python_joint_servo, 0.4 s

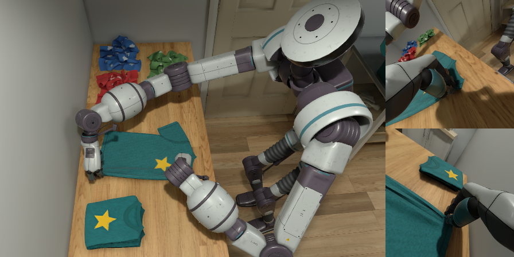R joints 94 15 -59 53 86 -69 -53, 906 6 829, 0 0 -100, 20 98 0, 0, tips 22 45 154, 31 63 155, 5 60 153. L joints 59 37 -37 116 79 -89 -47, 551 75 830, 0 0 -100, 20 98 0, 0, tips 21 -47 154, 32 -64 155, 4 -61 154. Torso joints 426. Base. Camera 710 720 2019, -17 -59 -79, -98 20 5
right.servo_j([1.632, 0.270, -1.037, 0.932, 1.495, -1.208, -0.917])
right.gripper.move(0.000)
right.move_thumb(0.022, 0.045, 0.154)
right.move_index(0.031, 0.063, 0.155)
right.move_middle(0.005, 0.060, 0.153)
left.servo_j([1.028, 0.637, -0.646, 2.026, 1.386, -1.548, -0.820])
left.gripper.move(0.000)
left.move_thumb(0.021, -0.047, 0.154)
left.move_index(0.032, -0.064, 0.155)
left.move_middle(0.004, -0.061, 0.154)
torso.move(0.426)
base.move(0.000, 0.000, 0.000)

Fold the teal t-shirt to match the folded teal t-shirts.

right.servo_j([1.631, 0.267, -1.037, 0.930, 1.491, -1.204, -0.917])
right.move_thumb(0.026, 0.084, 0.136)
right.move_index(0.028, 0.037, 0.143)
right.move_middle(0.007, 0.051, 0.148)
left.servo_j([1.026, 0.641, -0.644, 2.024, 1.388, -1.547, -0.825])
left.move_thumb(0.026, -0.085, 0.136)
left.move_index(0.028, -0.041, 0.144)
left.move_middle(0.007, -0.051, 0.149)
